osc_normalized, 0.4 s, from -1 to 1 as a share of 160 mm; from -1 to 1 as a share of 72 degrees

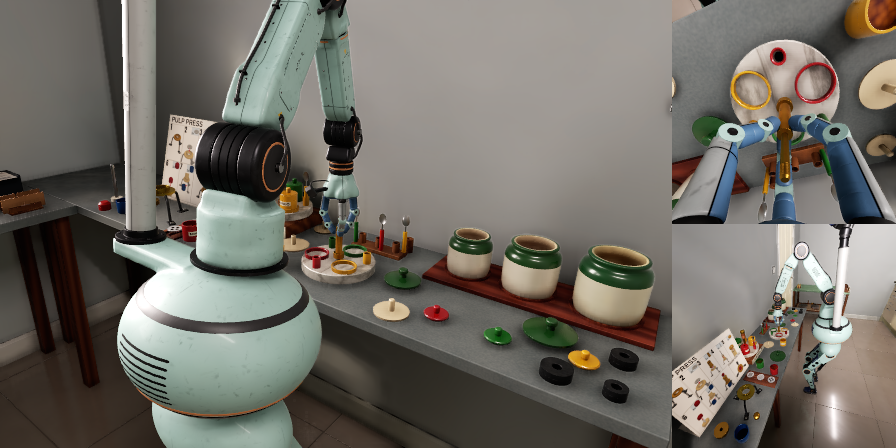R 376 80 870, 0 0 -100, 75 66 0, 12, tips 0 -13 146, 13 7 146, -12 7 146. Base. Camera -565 -564 1322, 77 53 -36, 58 -82 2

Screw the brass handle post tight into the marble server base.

[0.000, -0.001, -0.001, -0.001, 0.003, -0.692, 1.00, 0.000, 0.000, 0.000, 0.000, 0.000, 0.000, 0.000, 0.000, 0.000, 0.000, 0.000, 0.000]
